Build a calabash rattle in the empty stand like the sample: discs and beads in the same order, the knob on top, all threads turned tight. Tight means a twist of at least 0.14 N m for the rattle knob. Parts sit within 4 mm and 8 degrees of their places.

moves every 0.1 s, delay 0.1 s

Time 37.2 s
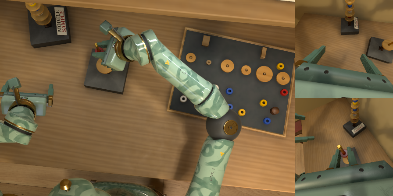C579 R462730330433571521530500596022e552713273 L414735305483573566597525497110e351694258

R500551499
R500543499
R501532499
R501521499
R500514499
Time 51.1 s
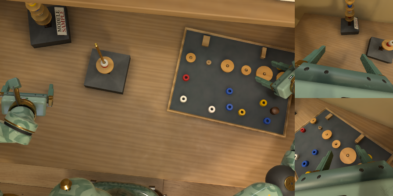C579 R604774328451570552573500568071e596733236 L414735305483573566597525497110e351694258

R500505500
hold
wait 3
R499499500
hold
R499498500
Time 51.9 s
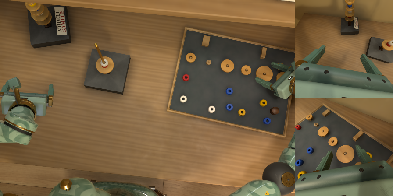C579 R605777328452571552573500568071e595734237 L414735305483573566597525497110e351694258

hold
hold
R500505500
R501509500
R501510500
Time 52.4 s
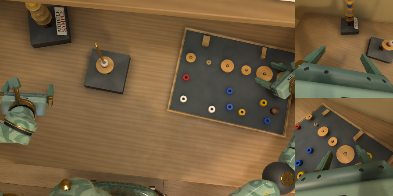C579 R605779329452571552573500568071e595735237 L414735305483573566597525497110e351694258

R501508500
R500506500
R499503500499500500480
R500501499
R500500499
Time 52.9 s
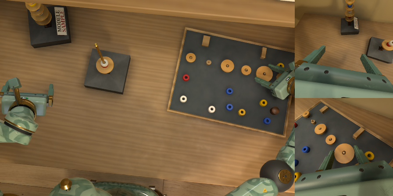C579 R605782329451571551573500568058e594736239 L414735305483573566597525497110e351694258

hold
R500497499
R499486499500500500492
R496472499
R483461499
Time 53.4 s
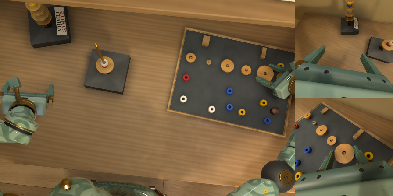C579 R605779329452571551573501568058e594735238 L414735306483573566597525497110e351694258

R467457499500498500500
R451461499500495500500
R441466499500493500500
R436469499501492501500
R435469498501492501500e499491504
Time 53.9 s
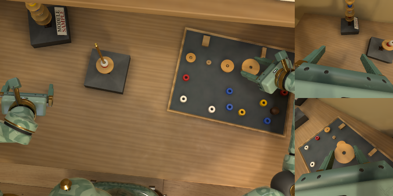C579 R582759329449572548568500573058e598729231 L414735305483573566597525497110e351694258

R436469498500491501500e496489509
R436469498500489501500e492490517
R436470498500489501500e490490520
R436469499500489500500
R436470498500489500500
